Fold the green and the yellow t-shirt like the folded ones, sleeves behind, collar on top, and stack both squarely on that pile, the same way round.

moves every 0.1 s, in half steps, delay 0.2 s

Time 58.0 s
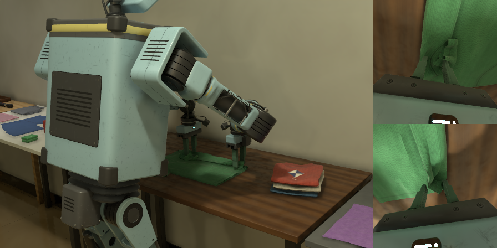C515 R548660654500600500566500575039e553597578 L498660697500600500434500425037e423588699

L498500498500500500490
R498500498500500500490 L498500498500500500494
R500498498500500500490 L498500498
R500498498500500500493 L498500496500500500493
R500498500500500500493 L496500498500500500493
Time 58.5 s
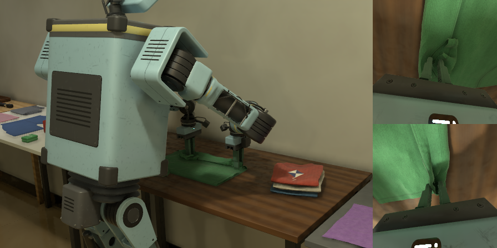C515 R547661654499600500566500575014e552597577 L498661697500600500434500425014e423588698

R500498500500500500493 L496500498500500500504
R500498500500500500504
hold
hold
R500500500500500500495 L500500500500500500495
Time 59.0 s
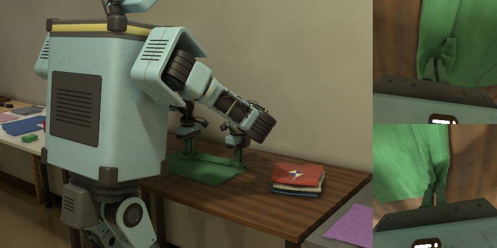C515 R547660653499600500566500575007e553597577 L497661697500600500434500425006e422588699

hold
hold
hold
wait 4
R500496498505500493500 L498486496506500495500
R497490494511500489500 L495472494511500491500
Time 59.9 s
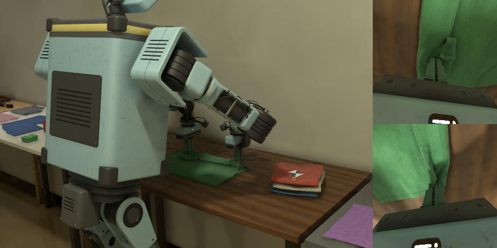C515 R547660653499600500566500575003e553597577 L497661697500600500434500425002e422588699

R495488492515500489500 L491470493515500489500
R495492492515500489500 L489476491515500489500
R497496492513500489500 L487484487513500489500
R497496490513500489500 L485488485513500487500
R495498488515500489500 L480490482513500487500
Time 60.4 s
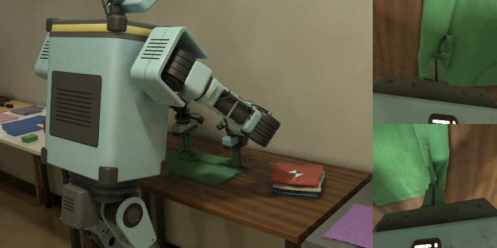C515 R546658652509599511565486575003e555598571 L495655695509599511435515426002e416587701

R495498488515500489500 L478492478513500489500
R495500488515500489500 L478494476513500489500
R497500488513502487500 L478498476515500489500
R495502488513502489500 L478504478513500489500
R495502490513500489500e504502478 L480508480511500489500
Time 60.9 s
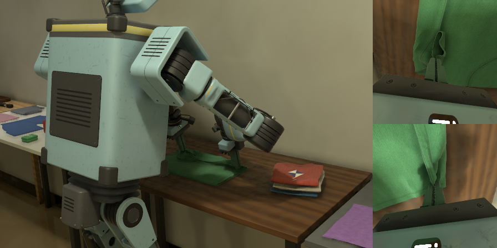C515 R545657649520595524562469572003e556600563 L490652689521595523437531429002e408588702

R495506488511500489500 L478514480511498491500
R495508488511500491500 L478520482513498491500
R493512491511500491500 L480528482513500491500
R495510492511500491500 L482530482511500491500
R497508494507500493500 L489520487505500493500
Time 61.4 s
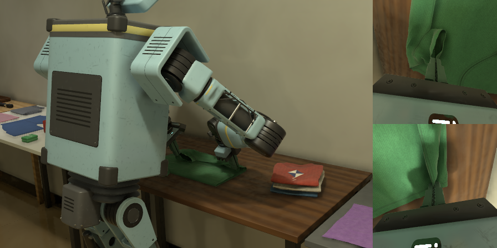C515 R544659646530589534559455567003e556601557 L484656684530589535442545433002e401592701

L496506496
hold
R500500500
hold
hold
R500500498 L493502495e503494506
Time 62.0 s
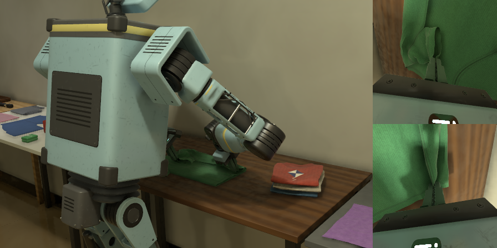C515 R543660645533587538557450565003e555603554 L482659682533587538443550435002e399595698

R500502498 L487504489e505486510
L485504487e507484511
R500500498500500500510 L487502485500500500510e509482511
R497500494500500500509 L489502487e509484509
R495496492500500500518 L491496489500500500523e509486507
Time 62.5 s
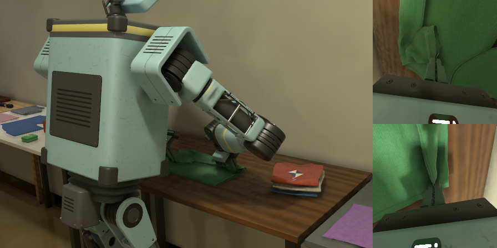C515 R543660644533587538557450565003e555603554 L479660679533586538443550435002e399593700

R493496491 L489496489e507488507
R491492489498500502510 L489494487498500502500e507490507
R487486485495500507500 L486486483493496507500e505488506
R482480482489500511500 L484480475485492510504e503488506
R476474476485500511500 L481470468481490512500
